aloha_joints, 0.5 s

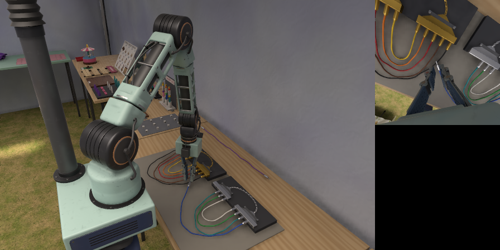R joints -28 45 5 121 -15 15 3, 361 216 60, -1 -1 -100, 69 -72 0, 16. Torso joints 446. Base. Camera -49 -586 791, 40 79 -47, 89 -46 -1
[-0.497, 0.791, 0.095, 2.106, -0.265, 0.267, 0.053, 0.12, 0.446, 0.000, 0.000, 0.000]

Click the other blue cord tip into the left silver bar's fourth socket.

[-0.512, 0.882, 0.066, 2.086, -0.282, 0.193, 0.052, 0.12, 0.446, 0.000, 0.000, 0.000]
